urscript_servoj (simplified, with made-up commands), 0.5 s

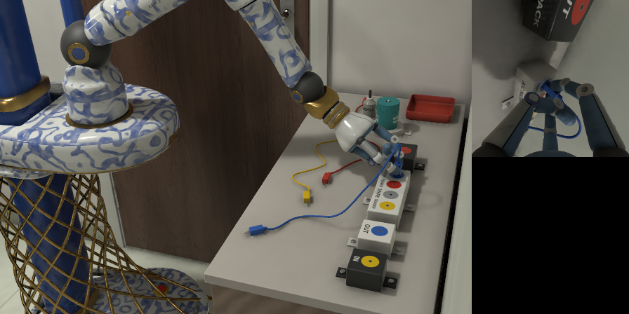R joints -12 55 -6 95 38 -26 -14, 744 11 54, 79 -21 -58, 54 -20 82, 20, tips 0 27 100, 9 4 143, -16 9 146. Torso joints 535. Base. Camera 796 -1103 712, -30 82 -49, 95 31 -6
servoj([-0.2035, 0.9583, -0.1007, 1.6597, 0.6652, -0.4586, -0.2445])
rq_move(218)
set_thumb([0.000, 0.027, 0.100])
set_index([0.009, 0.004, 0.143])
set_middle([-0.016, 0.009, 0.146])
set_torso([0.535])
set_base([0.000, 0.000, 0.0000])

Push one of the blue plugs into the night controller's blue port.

servoj([-0.2026, 0.9650, -0.1017, 1.6541, 0.6675, -0.4534, -0.2461])
rq_move(207)
set_thumb([0.000, 0.027, 0.099])
set_index([0.018, 0.009, 0.141])
set_middle([-0.015, 0.009, 0.146])
